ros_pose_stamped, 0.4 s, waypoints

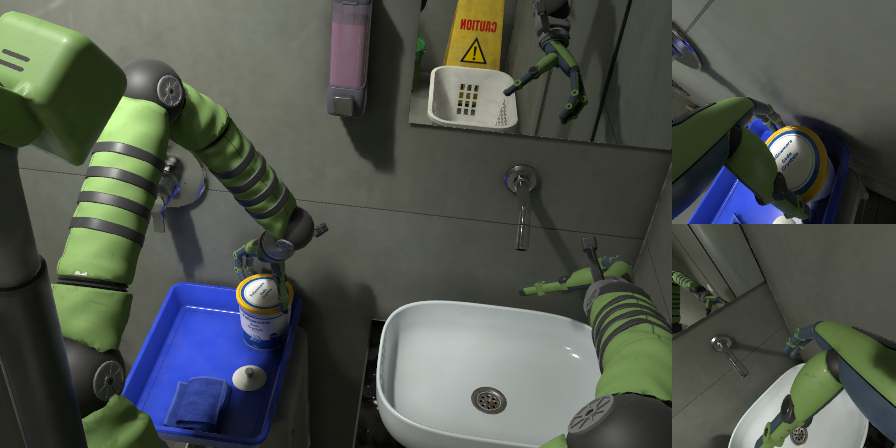R 727 -16 1118, 12 78 -61, 98 -17 -3, 118, tips 15 -28 141, 23 110 144, 6 110 144. L 518 492 827, 0 -2 -100, 6 -100 2, 112, tips 15 18 144, 23 -108 143, 6 -109 144. Camera -119 -510 1877, 50 63 -59, 80 -60 4
right_pose: {position: {x: 0.7274, y: -0.0164, z: 1.1179}, orientation: {x: -0.692, y: -0.573, z: -0.328, w: 0.292}}
right_gripper: {position: 0.1181}
right_thumb: {thumb_x: 0.0151, thumb_y: -0.0277, thumb_z: 0.1408}
right_index: {index_x: 0.0232, index_y: 0.1102, index_z: 0.1438}
right_middle: {middle_x: 0.0062, middle_y: 0.1104, middle_z: 0.1438}
left_pose: {position: {x: 0.5178, y: 0.4919, z: 0.8273}, orientation: {x: 1.000, y: 0.030, z: 0.001, w: 0.010}}
left_gripper: {position: 0.1122}
left_thumb: {thumb_x: 0.0155, thumb_y: 0.0184, thumb_z: 0.1436}
left_index: {index_x: 0.0233, index_y: -0.1084, index_z: 0.1433}
left_middle: {middle_x: 0.0060, middle_y: -0.1091, middle_z: 0.1437}

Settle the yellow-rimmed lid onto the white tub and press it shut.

right_pose: {position: {x: 0.7281, y: -0.0163, z: 1.1176}, orientation: {x: -0.691, y: -0.573, z: -0.329, w: 0.292}}
left_pose: {position: {x: 0.5176, y: 0.4918, z: 0.8187}, orientation: {x: 0.999, y: 0.030, z: 0.002, w: 0.010}}
left_gripper: {position: 0.0976}
left_thumb: {thumb_x: 0.0162, thumb_y: 0.0086, thumb_z: 0.1460}
left_index: {index_x: 0.0232, index_y: -0.1025, index_z: 0.1447}
left_middle: {middle_x: 0.0063, middle_y: -0.1072, middle_z: 0.1440}
